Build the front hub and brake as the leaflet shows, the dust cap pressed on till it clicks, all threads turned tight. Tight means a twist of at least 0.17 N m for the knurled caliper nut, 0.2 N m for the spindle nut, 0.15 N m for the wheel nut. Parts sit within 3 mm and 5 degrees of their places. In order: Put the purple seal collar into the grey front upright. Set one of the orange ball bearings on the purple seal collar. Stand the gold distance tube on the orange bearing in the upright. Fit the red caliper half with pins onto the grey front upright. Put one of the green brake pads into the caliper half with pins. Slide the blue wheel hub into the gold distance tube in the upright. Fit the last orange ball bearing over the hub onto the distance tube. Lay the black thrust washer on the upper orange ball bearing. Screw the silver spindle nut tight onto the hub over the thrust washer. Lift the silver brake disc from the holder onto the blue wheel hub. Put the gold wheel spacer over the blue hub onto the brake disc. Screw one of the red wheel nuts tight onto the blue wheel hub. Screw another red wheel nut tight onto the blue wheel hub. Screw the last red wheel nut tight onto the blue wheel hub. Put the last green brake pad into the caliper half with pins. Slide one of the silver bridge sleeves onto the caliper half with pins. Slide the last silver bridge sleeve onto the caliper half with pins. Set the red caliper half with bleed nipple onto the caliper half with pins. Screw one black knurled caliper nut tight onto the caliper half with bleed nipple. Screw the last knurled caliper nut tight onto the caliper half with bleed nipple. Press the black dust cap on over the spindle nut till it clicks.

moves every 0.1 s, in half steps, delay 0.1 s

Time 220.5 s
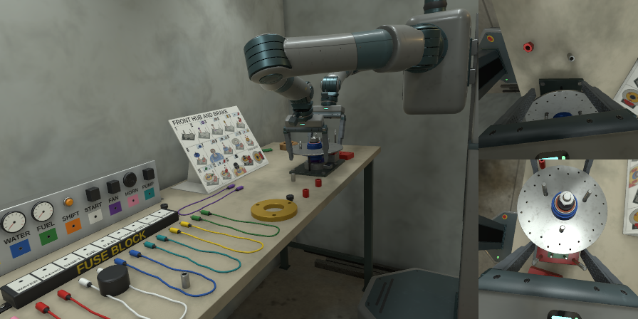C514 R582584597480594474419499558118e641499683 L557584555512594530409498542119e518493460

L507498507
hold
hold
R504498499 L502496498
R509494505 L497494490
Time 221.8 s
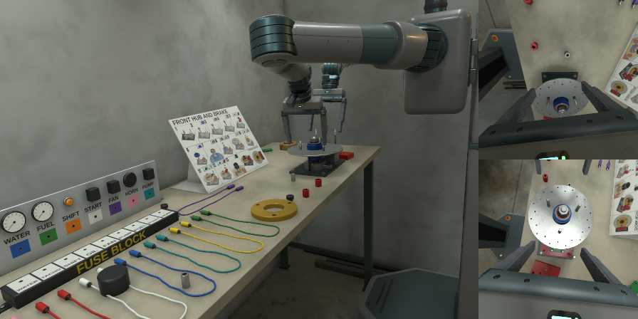C514 R583564599478594473418497557118e646486685 L556565552512594532409498542118e522483452

R502466500 L502462500
R502484500
hold
hold
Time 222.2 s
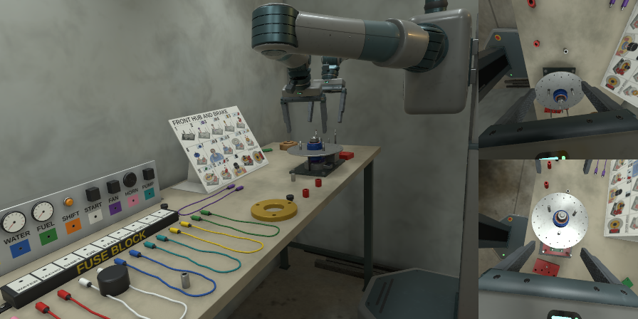C514 R583557599479594473418498557118e647481685 L556557552513594532409498542118e523479451

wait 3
L504498501
R504500502 L506498503
hold
hold
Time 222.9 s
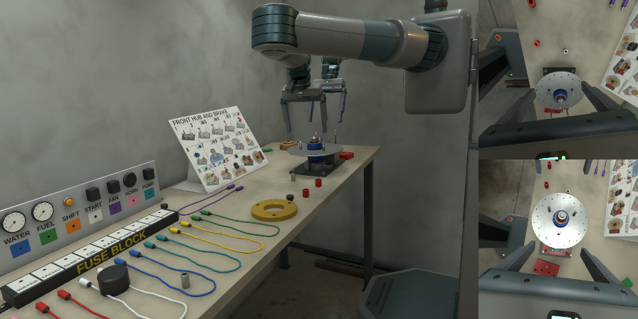C514 R583557599479594473418498557118e647481685 L556557552513594532409498542118e522478451

hold
hold
B500501500
B501508504
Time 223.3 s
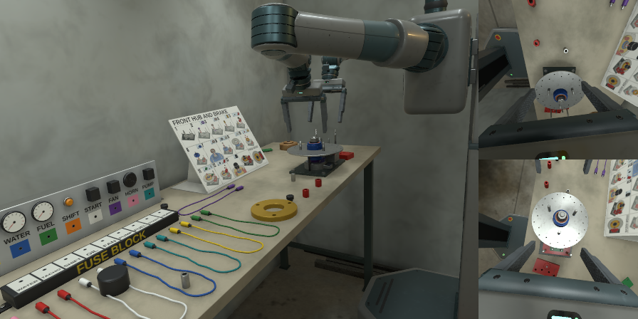C514 R583557599479594473418498557118e647481685 L556557552513594532409498542118e522478451

B502520510
B503534517
L495500489502500500500 B504547523
L495500489 B504556528
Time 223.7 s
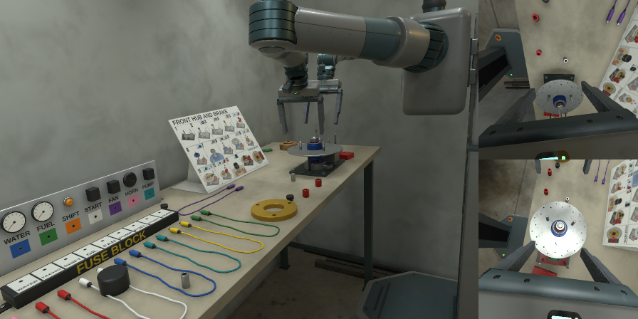C514 R578557592479594472416498555118e638481678 L552556544511594531408498540118e520478441

B504560529
B504560529
B505556528
B504549525
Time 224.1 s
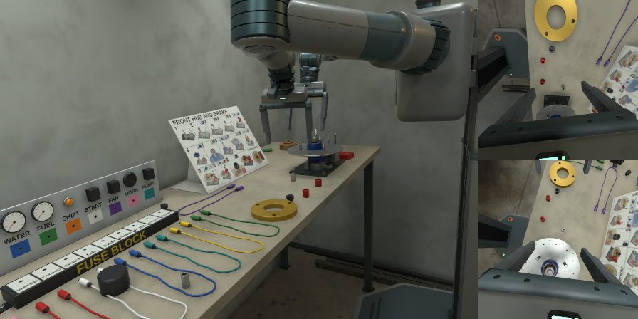C514 R554557558482594471411498546118e610481655 L533557508508594533405498531118e512478409

B503538520
B502525513
B501511506
hold
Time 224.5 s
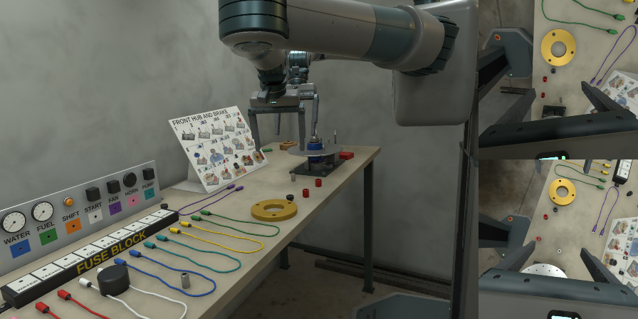C514 R543557540484594470409498542118e591481638 L524557489507594534403498526118e509478386

hold
hold
hold
hold
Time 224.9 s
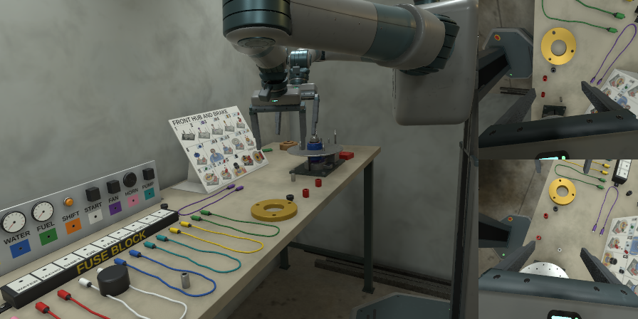C514 R544557542484594469409498542118e591481637 L525556491506594533403497526118e509478386

hold
hold
hold
hold
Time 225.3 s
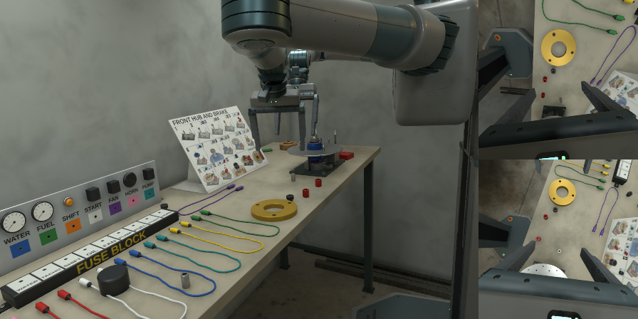C514 R543557541484594470409498542118e591481637 L525557490507594534403498526118e509478385

hold
hold
R496508485500502500460 L495510489500504500460
R490518468502504498460 L485522478498508500460
R481534445502506498464 L473542460496514499466
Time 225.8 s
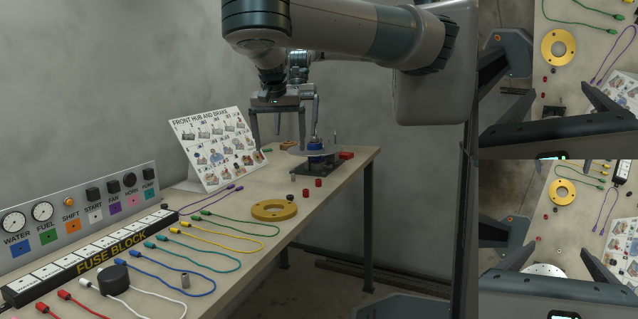C514 R543557541484594470409498542106e590481636 L525557490507594534404498526104e509479385

R473544426504506497500 L460556447494518501500
R467554411504508497500e403530421 L452568435494522501500
R466556405504510497500e402532411 L449572429494524501500
R464558403504510499500e407538404 L447576427494526501500e520532466
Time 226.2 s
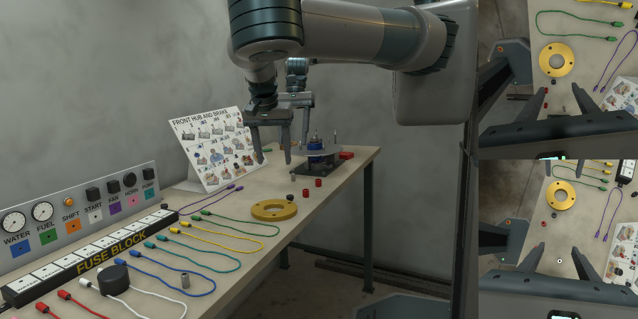C514 R539564529485595472411499545070e576485626 L518566482510595530407498536070e512485379

R464558403502510498500e414542400 L449576429494526503500e517526474
R464560403502510498500 L452574435494524503500
R466560405502510496500 L459570444494520503500
R467560409502510498500 L471560460496514501500
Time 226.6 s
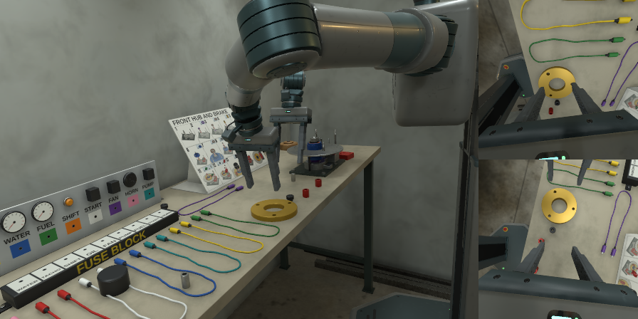C514 R532575511485596476414500551070e560491608 L509580469514596525414500550070e516490373

R472558420502508498500 L485546476496508501500
R481552443502506500500 L495528491498504502500
R490544468
R498526488
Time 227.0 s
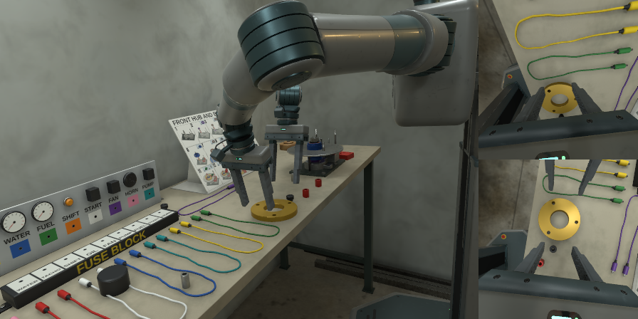C514 R527585498486597478416500555070e552500592 L504589463515596522417500556070e516493373

hold
R502500500
hold
hold
R504514499 L506514497500498500500
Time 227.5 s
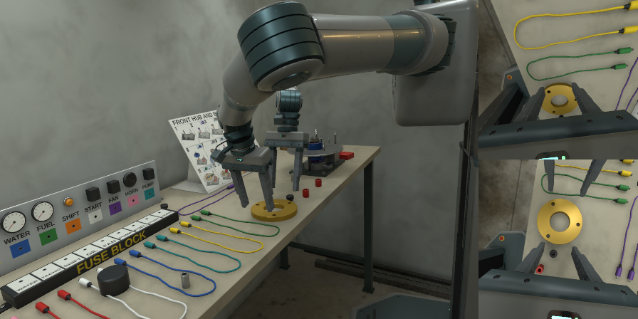C514 R526590495485597479417500556070e551503590 L504590463515597522417500556070e516494373

R506532497500498500500e499518494 L511530493
R508548497 L511546493500496500500
R504552499 L508550499
R499538494 L509538505
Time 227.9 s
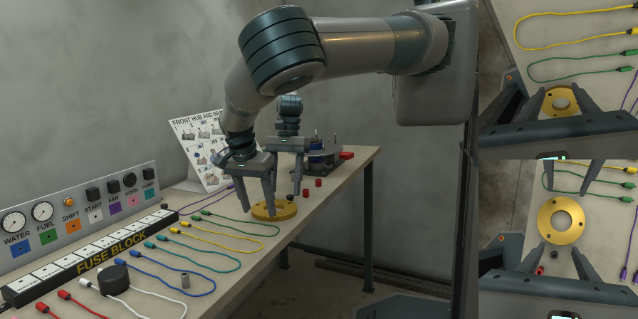C514 R526595494486597479417500555070e551506589 L505594463515596522417500555070e516496373

R495520489 L510520513
R492504485 L512504516
R494500485 L514502518
R493498489
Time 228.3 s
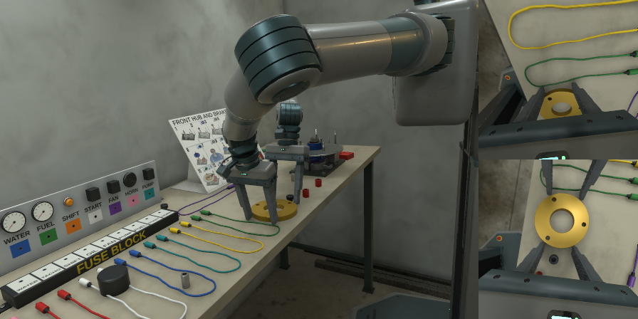C514 R525600493486597479416500555070e550510587 L506599463515597522416501554070e515498375

L512502514
hold
hold
R493482491 L512486514504502499500e498492502
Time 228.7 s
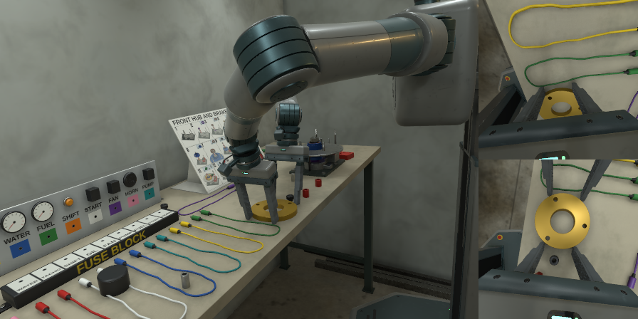C514 R525600492487597480416500555071e550509586 L506599464513597520416500554071e514498375

R493464491 L512468514e500484498
R493436491 L513442512e505476491
R497416494496500503500e499472504 L514420514e510472487
R503406508496498503500e507442527 L525410527504498499500e504470497
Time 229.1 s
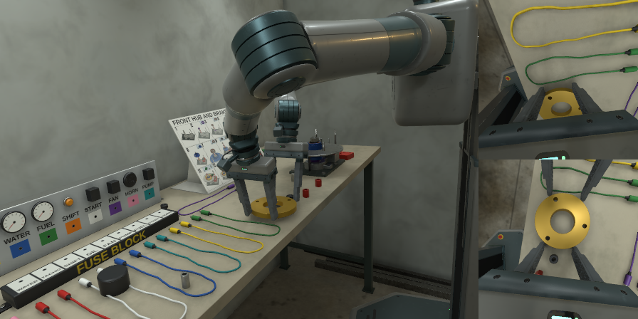C514 R525596493487597481416500555071e550506586 L506595464513597520416500554071e514495375

R513408528494494503500e516434546 L536412547504496497500e493470511
R523424555494492503500 L549428571504492497500e475472539
R533446575494490503500 L559448590504492497500
R538460585494488503500 L566462601504490497500
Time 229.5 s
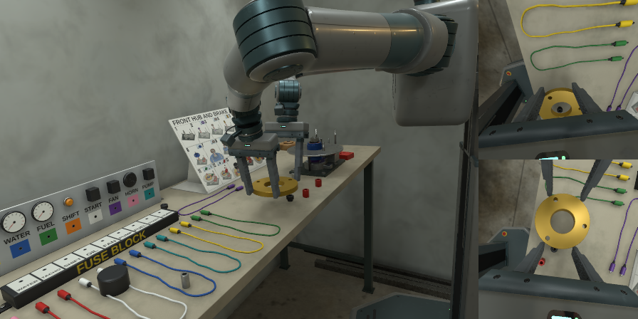C514 R528581498488597480415500552071e552495593 L510581469512597520414500551071e514489376

R539466588496486503500 L570466604506488497500
R541468588496486503500 L572468602506488497500e454486591
R542468586496486503500 L570468602506488497500e455482599
R542468586496486503500 L570468604504488497500e456482611
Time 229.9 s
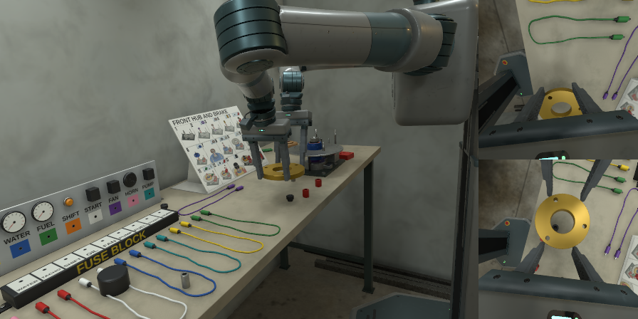C514 R535576515490597479411500545071e561491610 L519576485510597521410500544071e505486390

R541468588496486503500 L569468606504488497500e459484616
R541468588496486503500 L569468606506490497500e467486621
R541468588494488501500 L569468606506490497500e471486619
R542470586494488501500 L569470606506490497500e476486622
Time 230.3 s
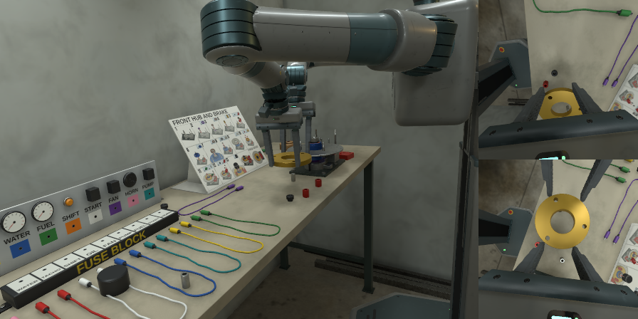C514 R543571533491597478407500537071e575486625 L530571501508597521407500536071e498482410

R542468586496488503500 L567468605506488499500e482486625
R542468586496486503500 L567468605506488499500e490488628
R544470586496486503500 L569468606506488497500e496486625
R544470586496486501500 L567470605506488497500e504488626
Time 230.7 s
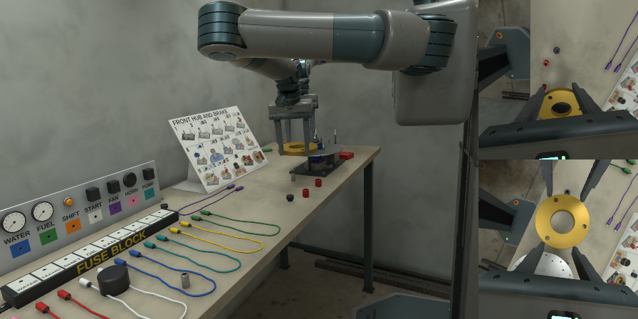C514 R549567548493597477405501530071e593484639 L539568515506597522404500529071e495479432

R544472584496488501500 L567470605506490497500e512488625
R544474584496488501500 L565472607506488499500e518490625
R544478584496488501500 L565476607508488499500e525492622
R544484584496486501500 L565480607508488499500e529496619
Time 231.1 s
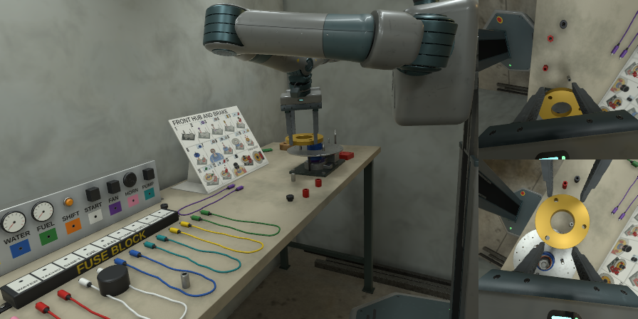C514 R557563565496597477402501522071e613482648 L549563532505597522402500521071e496475455

R544488584496488501500 L565486607508488499500e534504615
R541494576496488501500 L560490598508490499500e535506603
R536498565496490501500 L553496589508490497500e535510589
R528502548496492501500 L543498572508492497500e530510568
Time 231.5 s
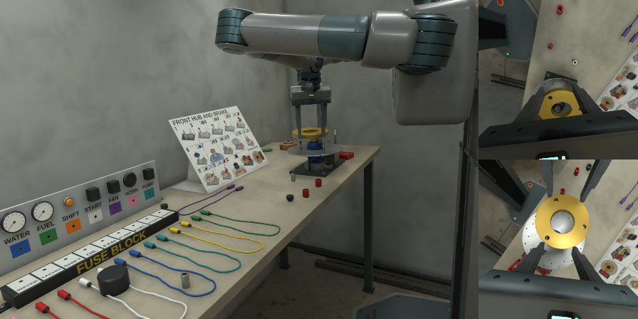C514 R565561585498597476401501512071e632484653 L561561551502597523401499512071e502474477

R520504531496494501500 L531502554506494499500e522514551
R511502511 L520500535
hold
L506494513
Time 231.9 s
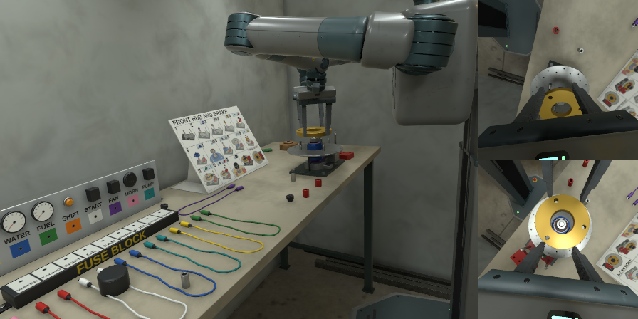C514 R569562594499597476400500507071e641486655 L566562560501597523400499507071e507475487

R500496486
hold
hold
R500498486 L505494511506500499500
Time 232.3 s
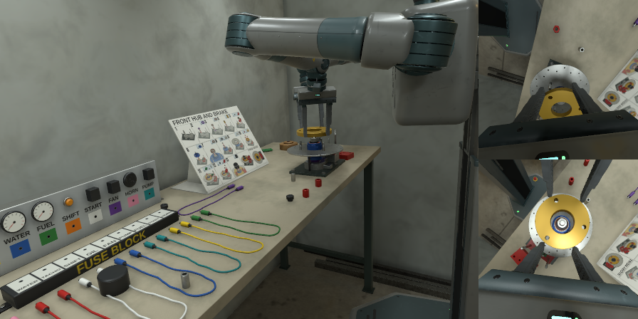C514 R569562594499597476400501507071e642486655 L567563560501597523400500507071e507476488

R498500484494498501500 L505496509
R496500483 L505496509506498499500
R496500483494496501500 L505498509504496499500
R496500483
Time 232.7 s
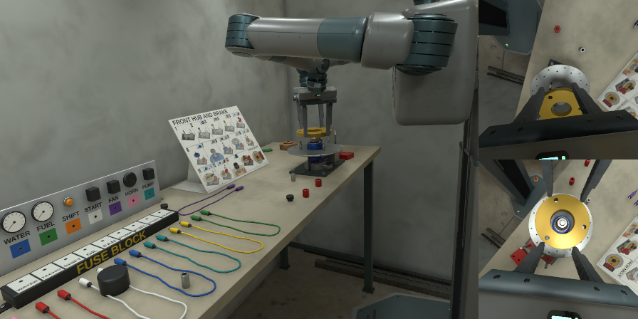C514 R569563594499597476400501506071e641486655 L567563560501597523400500506071e507476488

R498500484494498501500 L505498509504498499500
R498500484494498501500 L505496509504498499500
R498500484494496501500 L507498509504496499500
R498500484494496501500
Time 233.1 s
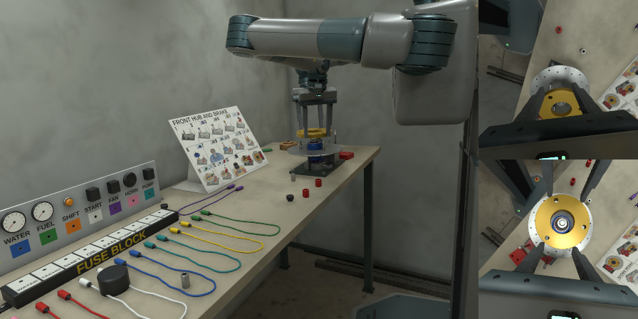C514 R569564594500597475400501504071e640487655 L567563560501598522400500503071e507476489

R498502484 L505498509506496499500
R496502483492498501500
R496502481492496501500 L505496509504496499500
L505496509
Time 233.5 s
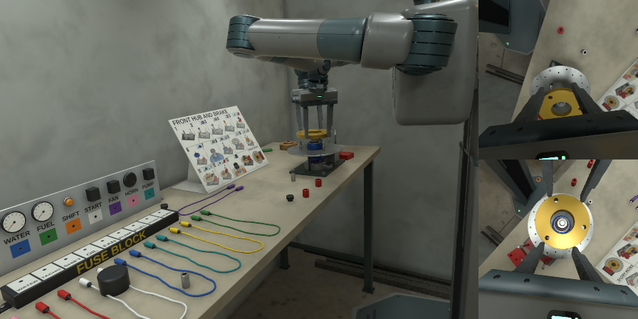C514 R568565594501597474400501501071e640487655 L567564560500598521400500501071e508476489

R498502484494496501500 L505500509504498501500
R500510484 L505508509
R500520484 L503518508
R500522484 L503520510
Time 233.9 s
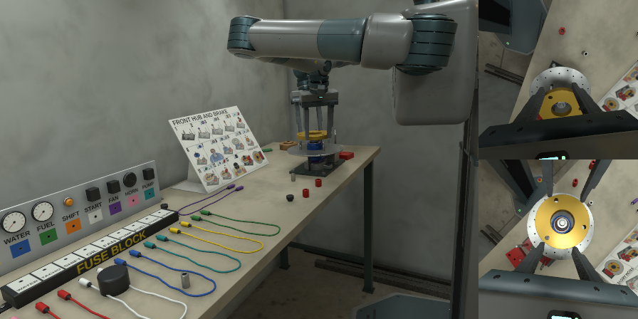C514 R568567594501596473400501499071e639488655 L568566560500598520400500499071e508477490

R500520484 L501518510
R500516484 L503516510
R502518484 L503516510
R502522484 L503520510
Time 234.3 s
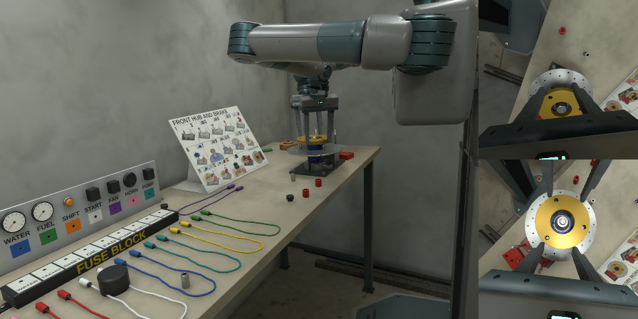C514 R568571594501596473400501499071e638490655 L568570560500598520400500499071e508480491

R502524484 L503522510
R500524484 L503524510
R500524486 L503522510506500499500e501518504
R500520486e492506499 L503518510
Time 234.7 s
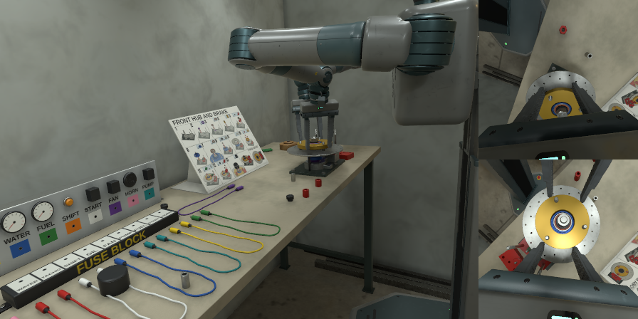C514 R568576594501596473400501499071e638492655 L568575560500598520400500499071e508484492

R500516484 L503512510
R500506484
hold
L501502510
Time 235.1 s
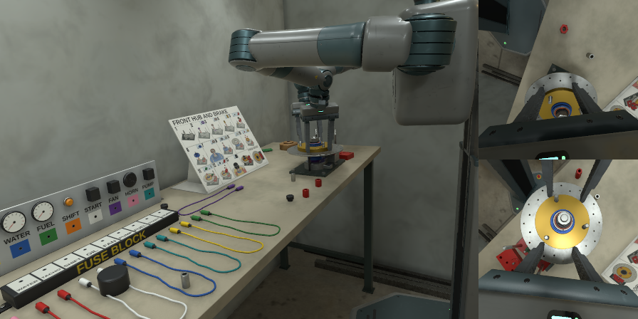C514 R568578594501596473400501498071e637492655 L568577560500598521400500498071e508485492

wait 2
R501504492 L501500504
R502504500 L502500498
R503502506 L503500492
R504502513 L503498488
